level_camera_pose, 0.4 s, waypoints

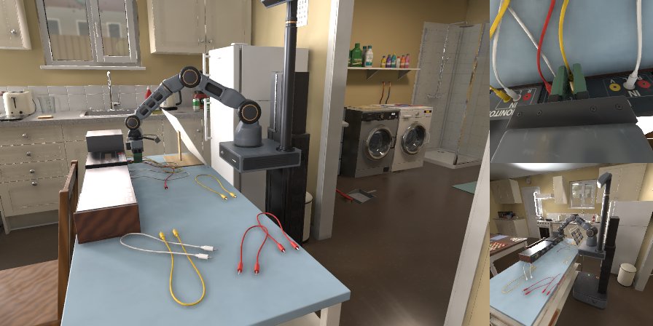R -517 413 1448, 1 100 1, 40 0 -92, 11. Base. Camera 472, 0 28 96, 100 -1 0
R371603612501600501540500408011 B500500500

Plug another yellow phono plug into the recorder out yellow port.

R370606612501600501540500408000
